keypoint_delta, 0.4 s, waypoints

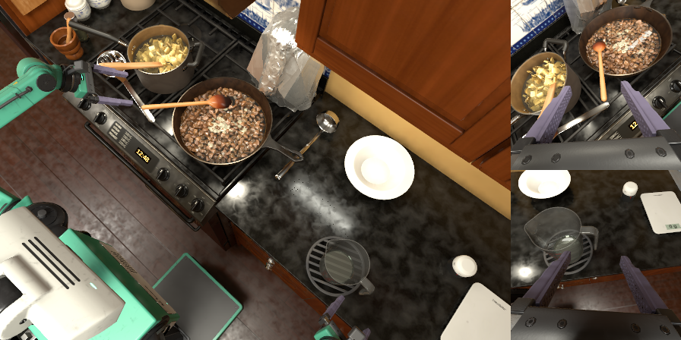R 230 888 -22, 53 72 44, 60 4 -80, 80. L -378 843 590, 68 68 28, 23 17 -96, 80. Camera 1097, 0 93 37, 100 0 0

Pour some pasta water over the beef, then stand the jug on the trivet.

done
